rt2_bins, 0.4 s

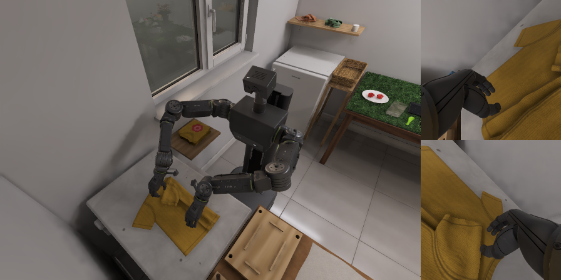R 638 -193 901, -13 0 -99, 99 1 -13, 30, tips 13 18 104, 17 61 105, 4 61 105, -11 62 102, -24 63 92. L 640 33 909, -1 0 -100, -100 -1 1, 24, tips 13 -22 104, 17 -59 105, 4 -60 105, -10 -62 102, -24 -63 92. Base. Camera 876 364 1843, -52 -45 -72, -63 77 -3

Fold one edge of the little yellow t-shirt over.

0 146 140 131 126 139 128 160 128 125 129 129 128 128 128 127 128 128 128 128 128 128 128 143 149 137 128 128 128 161 128 128 128 128 128 128 128 128 128 128 128 128 128 128 128 128 128 128
